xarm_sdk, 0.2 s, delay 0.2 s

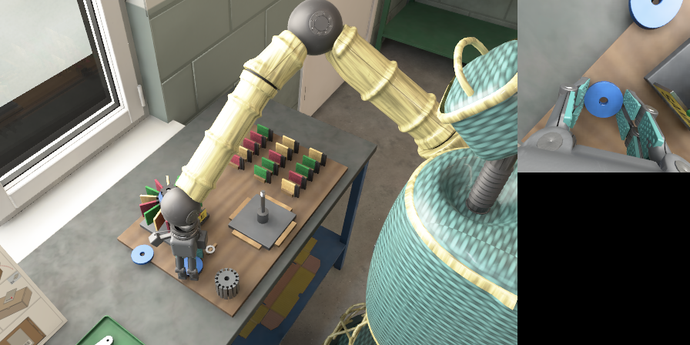R 576 264 29, 1 0 -100, 50 -87 1, 55. Camera 59 681 1046, 40 -56 -73, -81 -59 0
arm.set_servo_cartesian([575.7, 264.0, 29.3, 179.6, -0.7, 29.7])
arm.set_gripper_position(416)

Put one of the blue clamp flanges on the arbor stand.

arm.set_servo_cartesian([573.5, 253.6, 74.8, 179.6, -0.8, 29.7])
arm.set_gripper_position(386)
